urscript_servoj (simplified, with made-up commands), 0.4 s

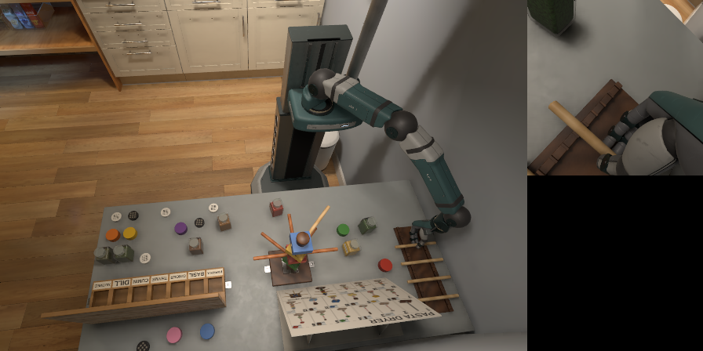R joints -33 73 50 62 -148, 628 327 24, 54 -3 -84, -84 -3 -54, 7, tips 16 36 123, 21 57 125, 4 57 125. Torso joints 696. Base. Camera 893 -355 1115, -50 9 -86, 12 99 3
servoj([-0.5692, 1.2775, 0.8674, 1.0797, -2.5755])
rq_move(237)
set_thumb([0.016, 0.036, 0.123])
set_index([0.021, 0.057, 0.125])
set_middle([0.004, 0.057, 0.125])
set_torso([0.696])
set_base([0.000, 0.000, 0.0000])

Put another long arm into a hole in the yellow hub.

servoj([-0.5695, 1.2446, 0.8875, 1.0918, -2.5750])
rq_move(255)
set_thumb([0.016, 0.051, 0.118])
set_index([0.020, 0.047, 0.121])
set_middle([0.005, 0.052, 0.123])
set_base([0.000, 0.000, 0.0007])
